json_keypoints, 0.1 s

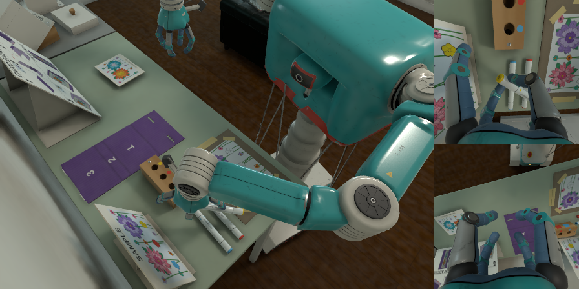R 411 -262 231, 0 1 -100, 70 71 1, 44, tips 0 -29 123, 29 0 123, 0 29 123, -29 0 123. L 574 143 91, 1 -20 -98, -53 -83 16, 9, tips 0 11 122, 76 0 122, 0 -11 122, -81 0 119. Base. Camera 679 428 740, -31 -51 -80, -87 49 3
{"right": {"points": [410.8, -262.5, 351.4, 388.8, -284.2, 231.1, 433.9, -238.8, 231.7], "thumb": [0.0, -28.8, 123.3], "index": [28.6, 0.0, 123.0], "middle": [0.0, 28.6, 123.0], "ring": [-28.6, 0.0, 123.0]}, "left": {"points": [572.3, 167.2, 208.3, 565.9, 131.4, 93.0, 581.4, 155.5, 88.3], "thumb": [0.0, 11.3, 121.8], "index": [75.8, 0.0, 121.7], "middle": [0.0, -11.2, 122.1], "ring": [-80.7, 0.0, 119.5]}, "base": [0.0, 0.0, 0.000]}

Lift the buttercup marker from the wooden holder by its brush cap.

{"right": {"points": [410.8, -262.6, 351.3, 388.8, -284.4, 231.0, 434.1, -238.8, 231.6], "thumb": [0.0, -29.1, 123.3], "index": [28.9, 0.0, 123.1], "middle": [0.0, 28.9, 123.1], "ring": [-28.9, 0.0, 123.1]}, "left": {"points": [557.9, 176.4, 215.6, 557.0, 132.9, 103.3, 563.7, 151.0, 98.0], "thumb": [0.0, -9.9, 106.9], "index": [76.1, 0.0, 121.5], "middle": [0.0, 18.3, 98.7], "ring": [-76.6, 0.0, 121.0]}}
